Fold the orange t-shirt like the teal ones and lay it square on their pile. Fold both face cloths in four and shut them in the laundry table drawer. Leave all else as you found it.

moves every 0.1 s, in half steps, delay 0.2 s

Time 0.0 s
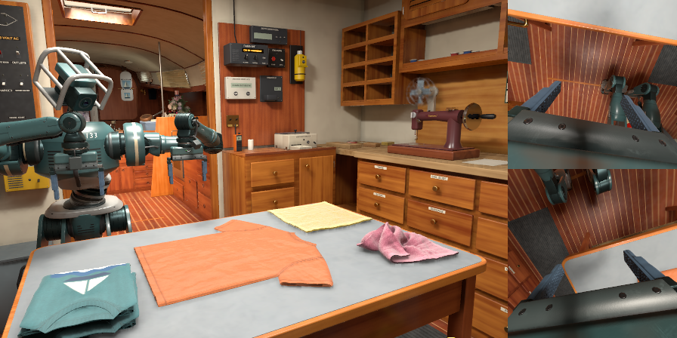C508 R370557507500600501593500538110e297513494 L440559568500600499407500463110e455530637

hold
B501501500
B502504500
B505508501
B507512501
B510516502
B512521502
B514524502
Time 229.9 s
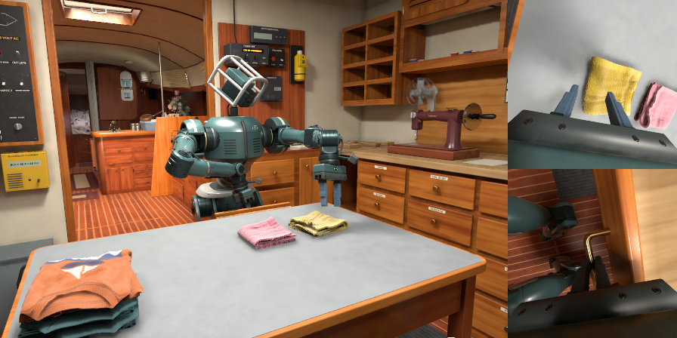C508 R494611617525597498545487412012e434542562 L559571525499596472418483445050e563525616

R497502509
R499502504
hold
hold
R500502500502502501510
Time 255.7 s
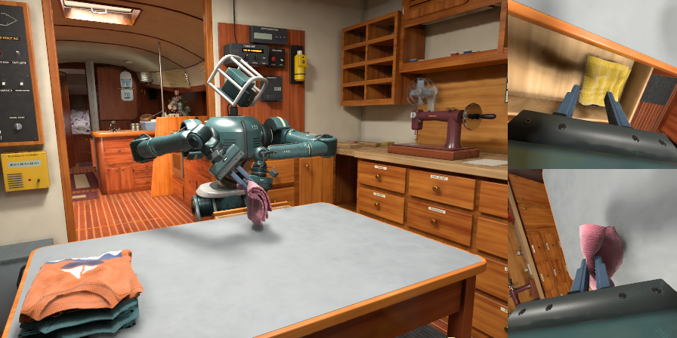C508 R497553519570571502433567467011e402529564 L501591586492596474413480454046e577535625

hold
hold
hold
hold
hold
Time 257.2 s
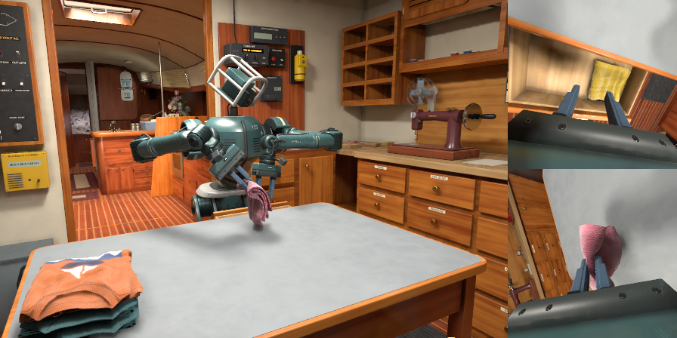C508 R497553519570571502433567467011e402529564 L510578589492597478413482454046e585528631

R516496527 L558478509
R522496539 L559480508
R531496551503498499500 L564480505
R537496559 L566482504500500500504
R540494567 L571484503e532490555
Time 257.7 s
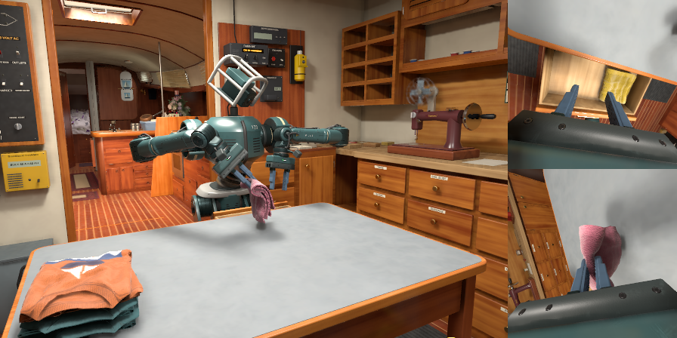C508 R500553524570571502433567468011e401528565 L524572592491598480413483454049e595526642

R543492572501498496500 L573486502
R544492576503498497500 L576486501
R543496578 L581488498499500497503
R541494578 L583490499
R538494579501498498500 L587490498
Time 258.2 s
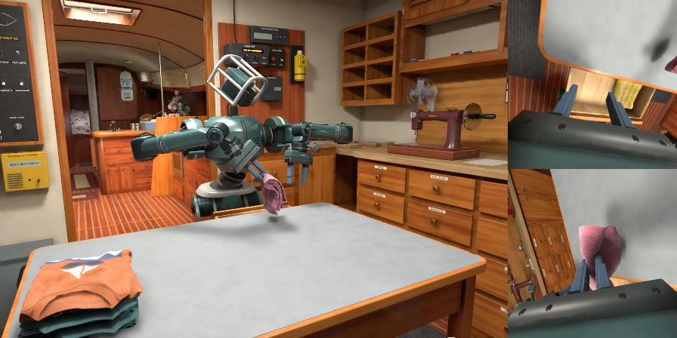C508 R511552542571571504434568468011e403527564 L543567592491598480413482454053e602524656

R535496576503498499500 L590492497
R530498572503498499500 L592494498500498500504
R524500572e520482496 L594498496
R520500572e516484497 L592498496e507498534
R516500577501500496500 L558498497
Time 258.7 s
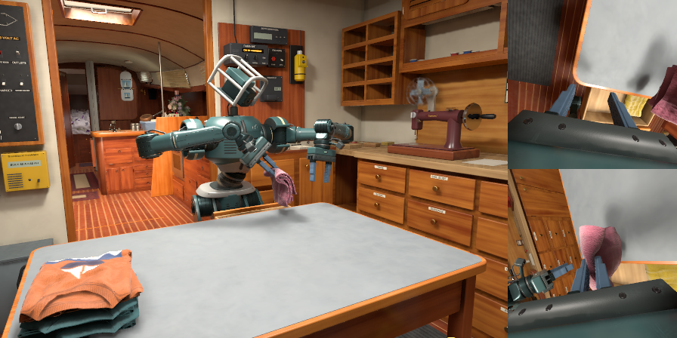C508 R521551561570571506434568468011e409525562 L566565592491598480413482454060e607525669

R514502583 L523498500
R511506584
R512508582
R510508575503498499500
R509508566
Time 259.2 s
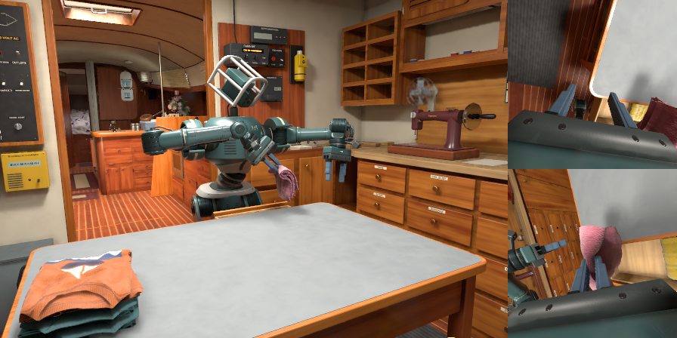C508 R525552582571570506435569468011e414522561 L578565591491598480413482454060e608525673

R510510552e528492497
R510512537501500498500e524496498
R510516520
R509524511501500498500
R508532507
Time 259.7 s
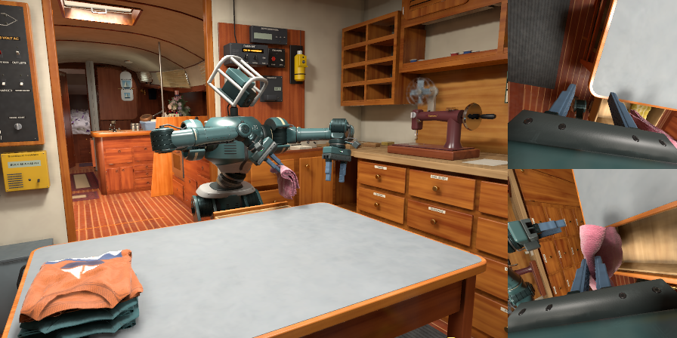C508 R528554597571570507435569468011e422520560 L578565591491598480413482454060e608525673

R508540507
R507548504
R507554504
R505560504e506538502
R505564504501500498500e505540504
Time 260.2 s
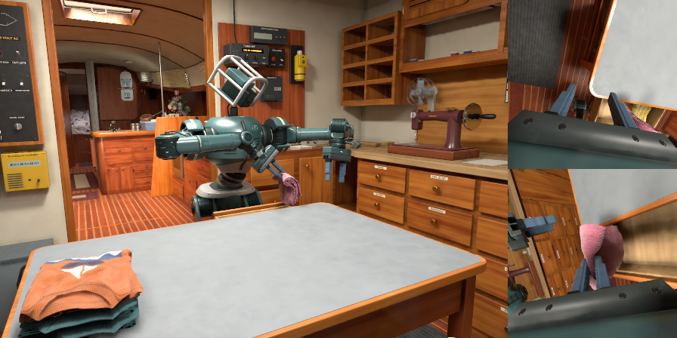C508 R530563599571570507435569468011e425527560 L578565591491598480413482454060e608525673

R503570503e502546505
R501570503e499546504
R500542500e499528504
R500514500e497510501
Re499504502
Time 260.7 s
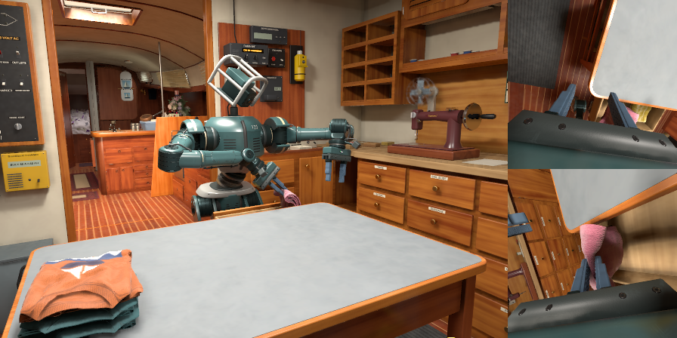C508 R531581600572570507435569468011e426537561 L578565591491598480413482454060e608525673

hold
hold
R500500500
hold
hold
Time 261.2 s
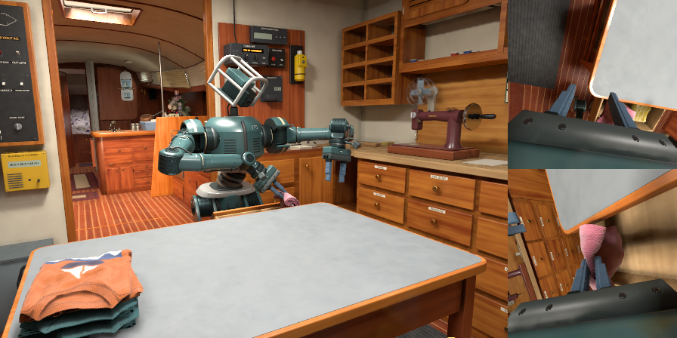C508 R531583600572570506435569468011e426539561 L578565591491598480413482454060e608525673

hold
hold
hold
hold
hold
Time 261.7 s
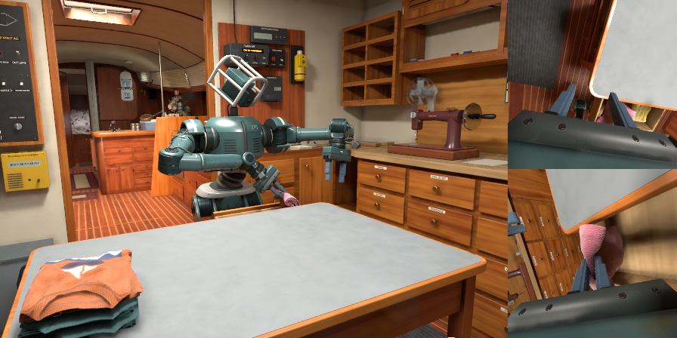C508 R531583600572570506435569468011e426539561 L578565591491598480413482454060e608525673

hold
hold
hold
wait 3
R498512499
R494524498
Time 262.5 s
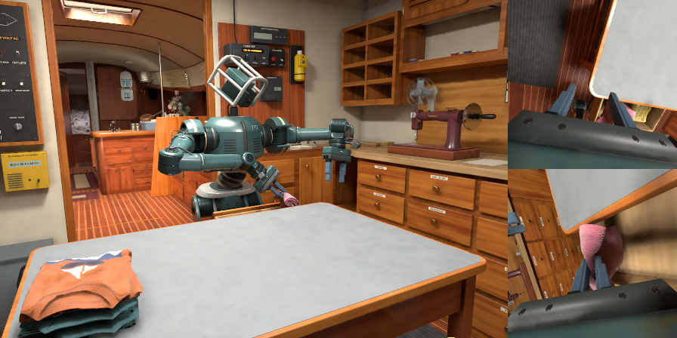C508 R531583600572570506435569468011e426539561 L578565591491598480413482454060e608525673

R491528495
R489522494
R486516493
R480512491
R475510487e470496502
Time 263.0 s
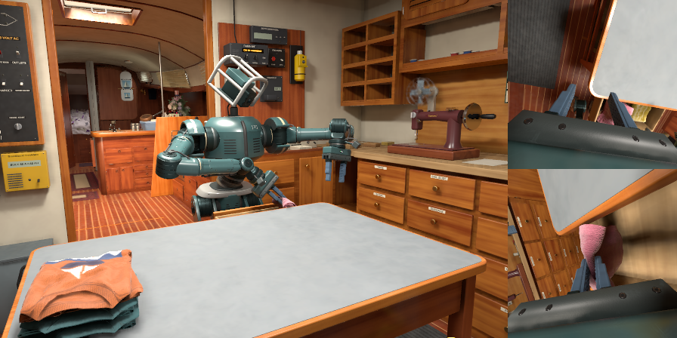C508 R529588599572570507435569468011e424542562 L578565591491598480413482454060e608525673

R469508485e465490503
R470506483
R470508483
R471512486500500500500
R471514486
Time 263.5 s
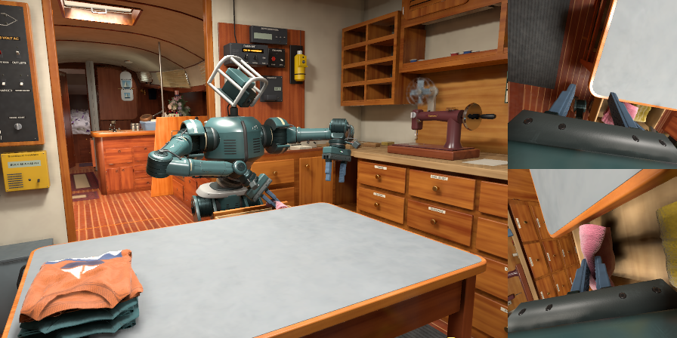C508 R522590595572569506435570468011e416542562 L578565591491598480413482454060e608525673

R473514486499500502500
R473514486
R477514488
R479516488500500500500e481494506
R482518490499500502500
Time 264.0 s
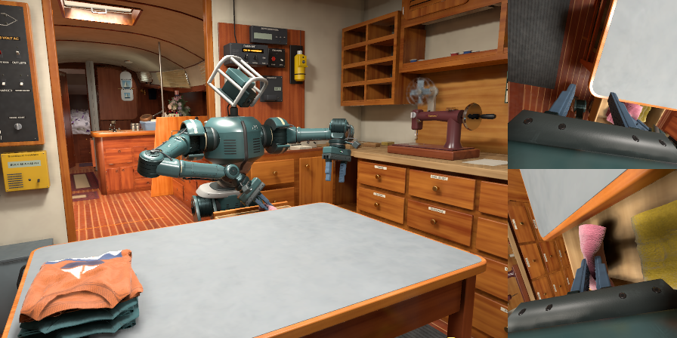C508 R514594592571570506434568468011e407541564 L578565591491598480413482454060e608525673

R482516490497500503500
R484516492499500504500
R486518493499500504500
R487518494499500504500
R489518494497500503500
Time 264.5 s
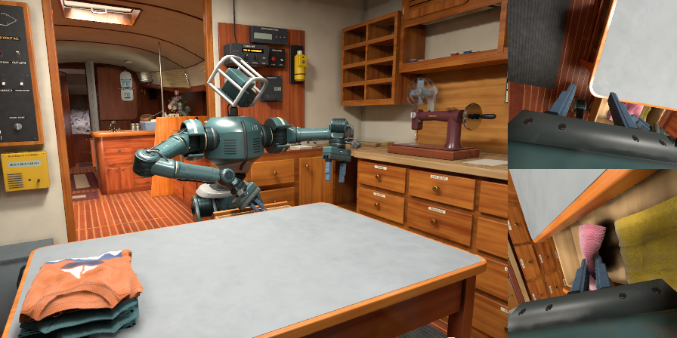C508 R510598589569572505433567467011e403541565 L578565591491598480413482454060e608525673

R495512496497500503500
hold
hold
hold
hold
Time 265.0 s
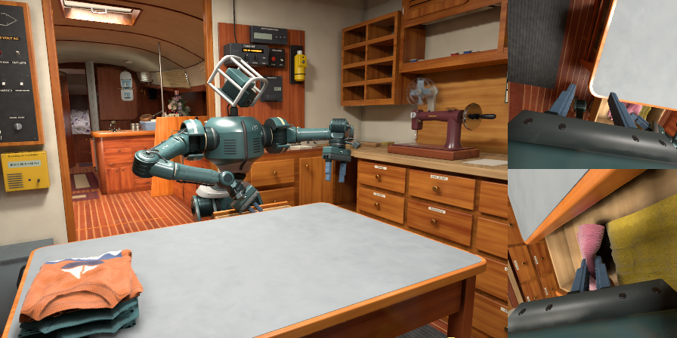C508 R508601588567574504431564466011e402542566 L578565591491598480413482454060e608525673

R505510504499500504500
R509520505497500508500
R513524506494500511500
R513522506494500511500
R514520507494500511500
R514520507494500511500e541502491
R514516507494500513500
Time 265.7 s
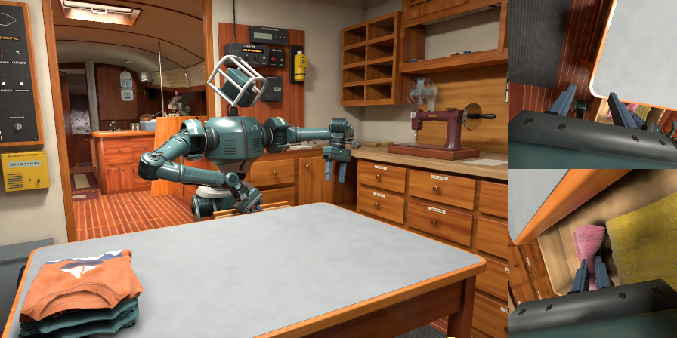C508 R510606590562578502427559465012e408544565 L578565591491598480413482454060e608525673

R513514506494500513500
R514512507494500511500
R516512508494500511500
R516510508494500513500
R516508508494500513500
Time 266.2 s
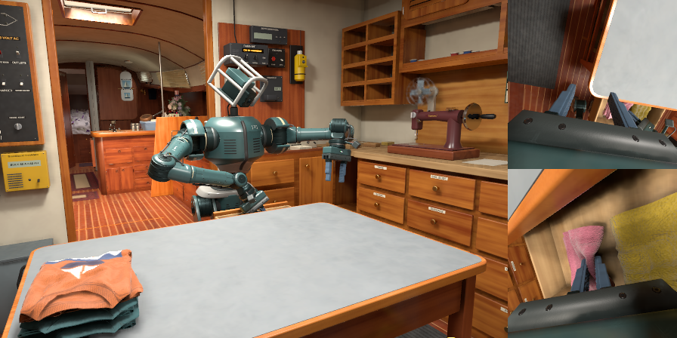C508 R514610591555584498422550462012e418545563 L578565591491598480413482454060e608525673

hold
R504504501499500504500
hold
hold
R497504497497500509510
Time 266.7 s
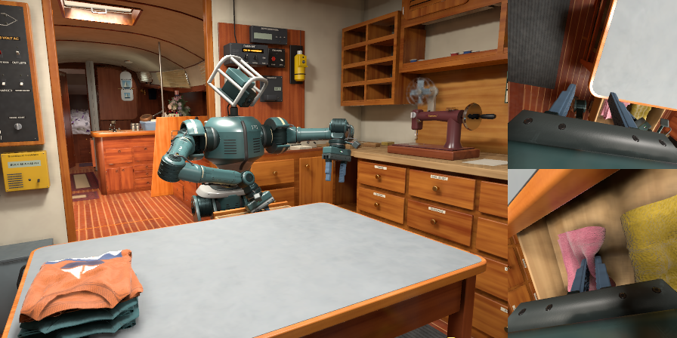C508 R517611593549587495419543460012e426545562 L578565591491598480413482454060e608525673

R493504496493500514516
R493502496491500520500
R491500495491500520507
R491500497492500518500e535476497
R491500497493500514506e532480500
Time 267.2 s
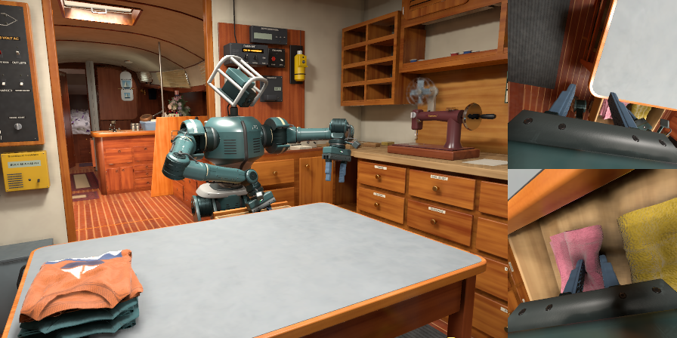C508 R516611592539592491415532458032e430543562 L578565591491598480413482454060e608525673

R493500496494500513500e521492501
R495498496495500509500e515494501
R494482498496500505500
R493462502
R494450504
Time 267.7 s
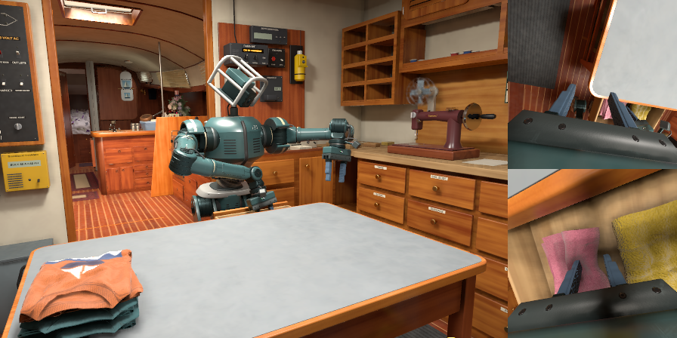C508 R514611591529595485412520457041e437540562 L578565591491598480413482454060e608525673

R495448502
R496450501
R496450501
R495450502e498464499
R495454502
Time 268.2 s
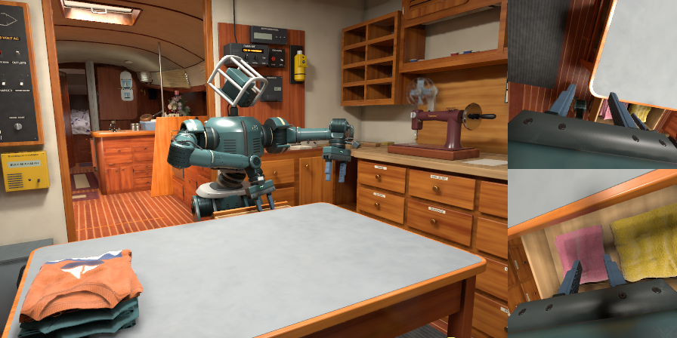C508 R512598592528595485412519457041e436533561 L578565591491598480413482454060e608525673

R497470503
R499490502
hold
hold
R494494504501486503500
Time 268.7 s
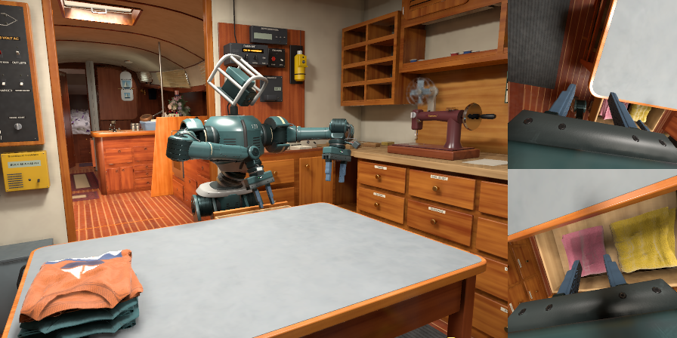C508 R512590593528595485412519457041e435527560 L578565591491598480413482454060e608524674

R488490511500472506500
R487488514500464506500
R485490518500464506497
R485492518500464506500
R485494518502464507500
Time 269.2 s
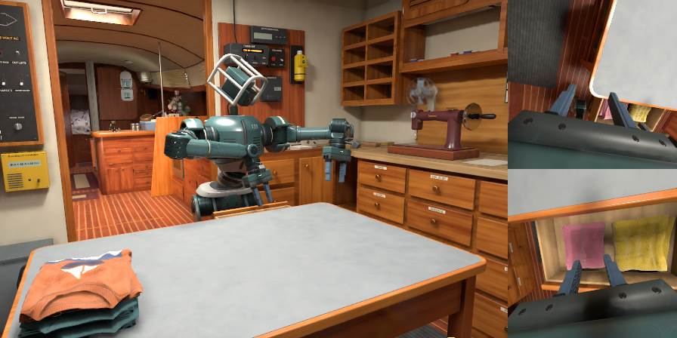C508 R510588595527596491422516440040e433525560 L578565591491598480413482454060e608524674

R485494518502464507500
R485496518500466506500
R485496520500464506500
R484498522500464506497
R484498522500464506500
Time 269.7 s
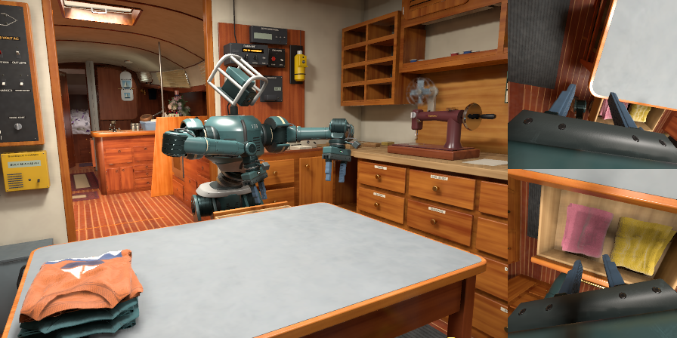C508 R506587600523597499444513418038e431523560 L578565591491598480413482454060e608524674

R482500521499464508500e504486499
R484500522501466509500e508488501
R484500522502466507500
R483500524502464507500
R484498522500464506500
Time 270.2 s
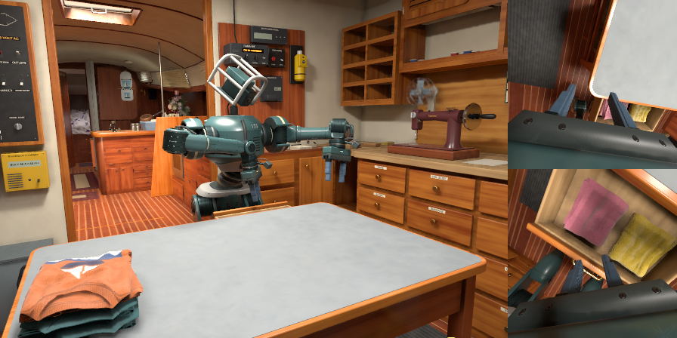C508 R501587606516599506472511405035e432521560 L578565591491598480413482454060e608524674

R483502526499464504500
R482504528497462503497
R481508531495462502500
R482512534495462502500
R482516534497462501500
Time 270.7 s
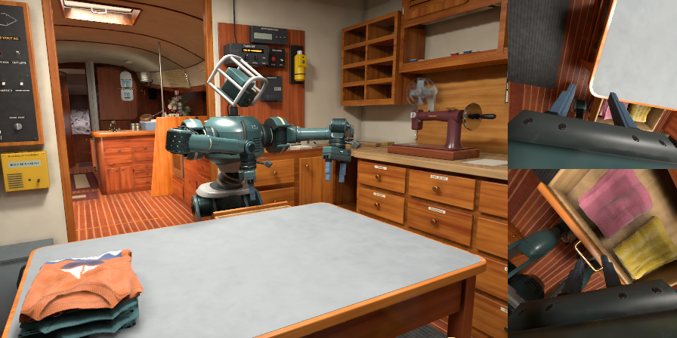C508 R497587612509599509505509401032e434521560 L578565591491598480413482454060e608524673

R483518530497462501500
R485520525496462501500
R488520517496466501500
R492524510495478496500
R497528503497492490500
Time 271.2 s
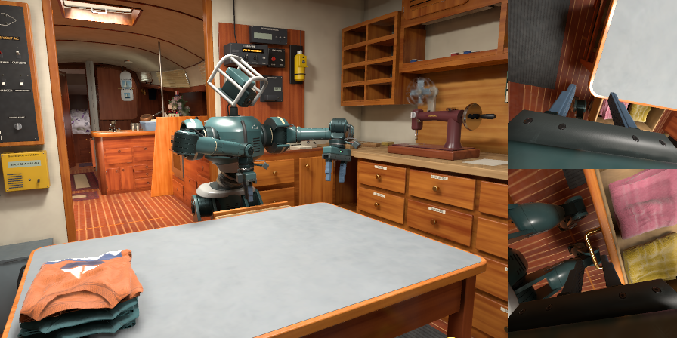C508 R493591620505600508538505408032e440523561 L578565591491598480413482454060e608524673

R499534502496498486500e490518499 Le501500498
R499538502496500486500e489522496
R502544501496500486500e490532499 Le501498498
R500550500496500486500e485542499
R501552498497500484500e484542503
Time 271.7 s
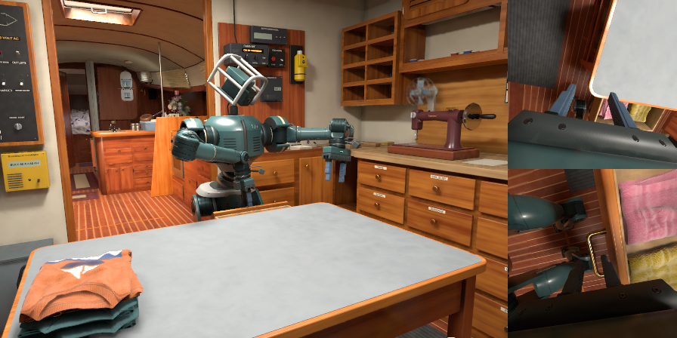C508 R492600621514599505544498410032e440527561 L578565591491598480413482454060e608525673

R500554500496500486500
R500534500
R500512500
hold
R500500500501500498486
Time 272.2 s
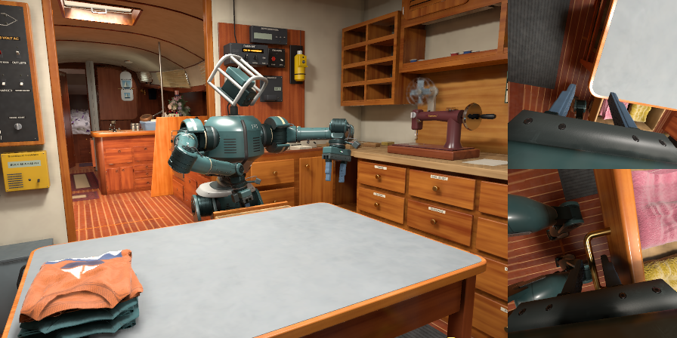C508 R492611620523597502544491411032e437537561 L578565591491598480413482454060e608524673

hold
hold
hold
R500500500500500500482
hold
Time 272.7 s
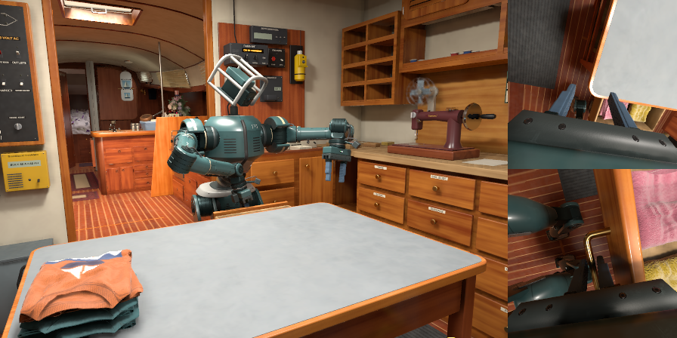C508 R492611620524597502544491411018e436538561 L578565591491598480413482454060e608524673

R500500500
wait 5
R502500494498502499500
R506500487496502499500
R512500479492502497500
R514500471491502497500
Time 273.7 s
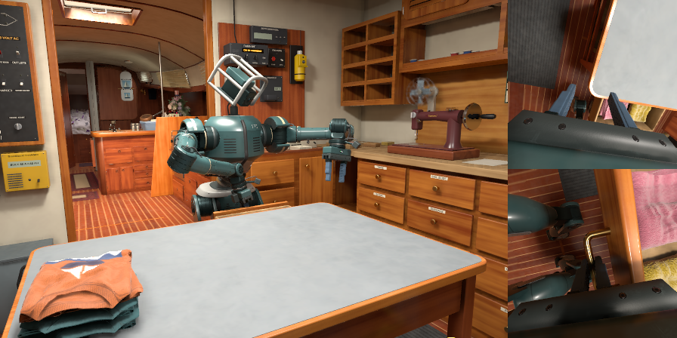C508 R492611620524597502545491411012e436538561 L578565591491598480413482454060e608524673

R519500464487504494500
R520500460486504493500
R521500457484504492500
R522498455482502492500
R523498453480504491500e506492500
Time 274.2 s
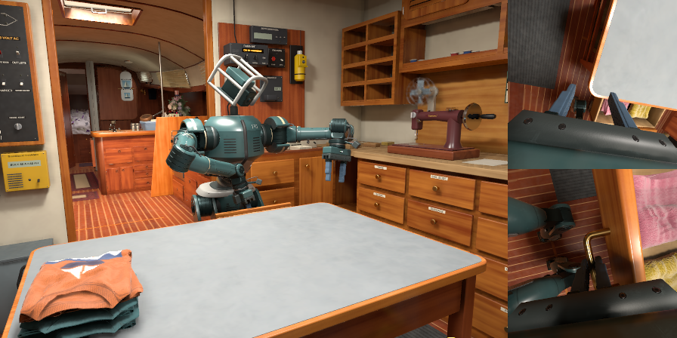C508 R495611614528596496544483412012e435536561 L578565591491598480413482454060e608524673

R523498453480504491500e508492501
R523500453480504491500
R522500455480504491500
R522500455480504491500
R521498457482504492500
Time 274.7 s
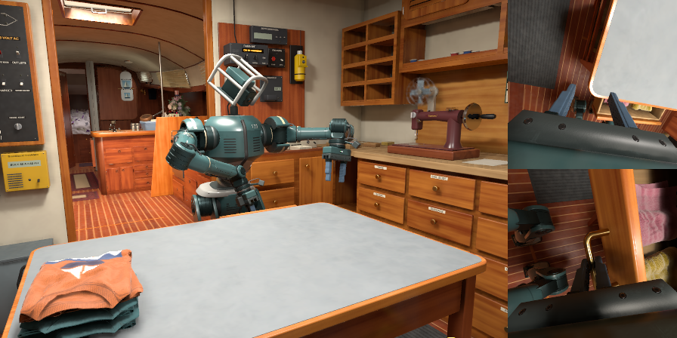C508 R501611603535592481543466416012e435534561 L578565591491598480413482454060e608524673

R522498455484504492500
R522498455486504493500
R521498457486504491500e501494498
R521498458486502491500
R520498460487502494500
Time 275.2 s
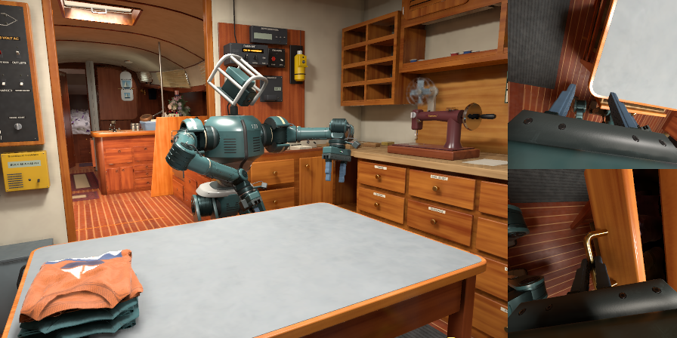C508 R506611591541585468540452422012e435535561 L578565591491598480413482454060e608524673

R517500462489504494500
R516500465
R514500471
R514500473
R510500476
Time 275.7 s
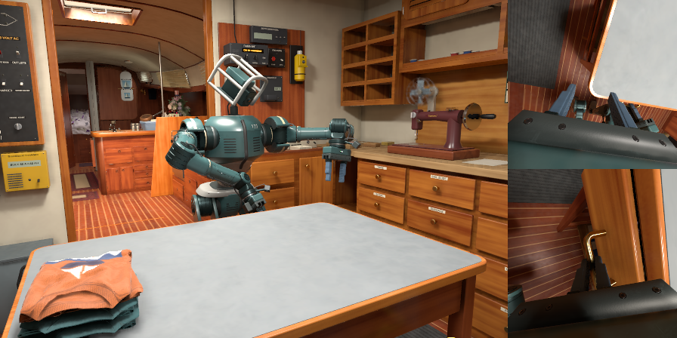C508 R511611582545580461537443427012e435534561 L578565591491598480413482454060e608524673

R509500480
R508500482
R508500484
R504500489
R503500492
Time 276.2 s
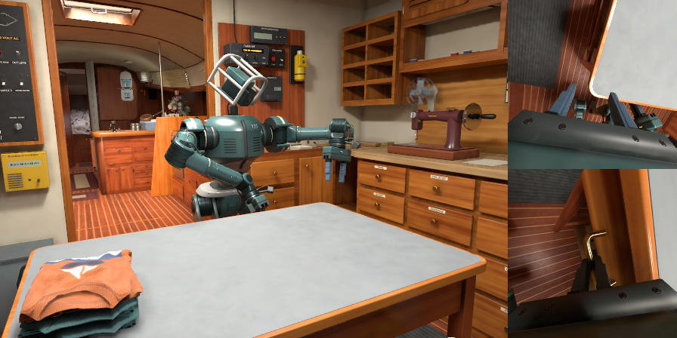C508 R514611576545580461537443427012e434532560 L578565591491598480413482454060e608524673

R502500494
R502500494
hold
hold
R499500497498502499510
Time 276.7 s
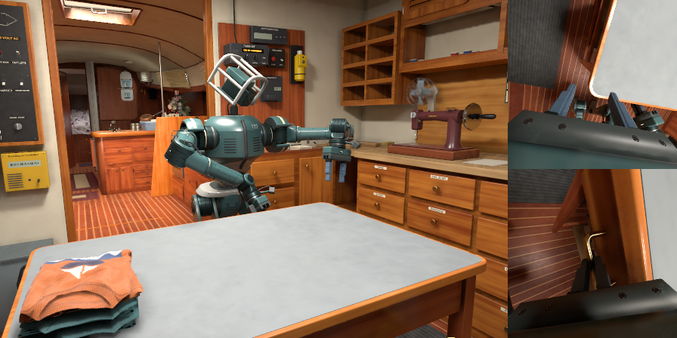C508 R515611574545580461537443427012e434532560 L578565591491598480413482454060e608524673

R499500497498502499503
R499500497500502500518
hold
R499500504500502500500
R496494507
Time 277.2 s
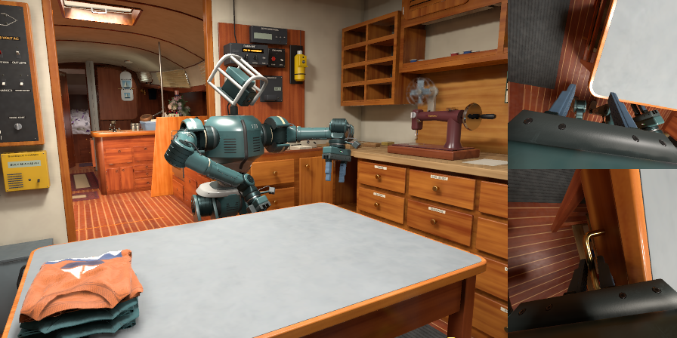C508 R515611573545580460536443426023e434532560 L578565591491598480413482454060e608524673

R494488513e501488498
R489478513
R483470518
R481462519
R476460519500500500503
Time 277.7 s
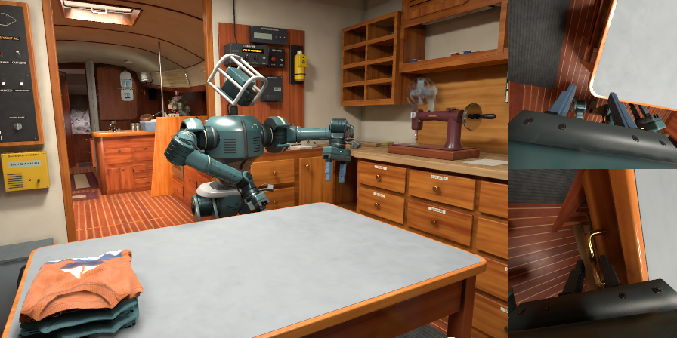C508 R513607576545580459536443426030e434530560 L578565591491598480413482454060e608525673

R477460517
R478464514500500500509
R478468509501500503500e487472502
R475472506504502506510e485464501
R470474502504504508500e482470502
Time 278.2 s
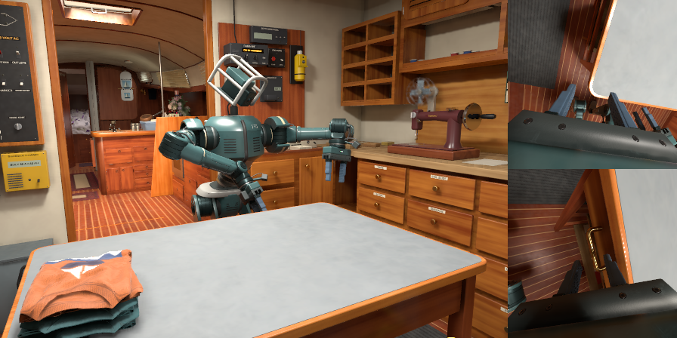C508 R507597580545580460536443426041e430525560 L578565591491598480413482454060e608524673

R468474500504502508511e473474504
R465474497504502508500e465470503
R463474496504502508511
R460474495504502508500
R456476491504504506510
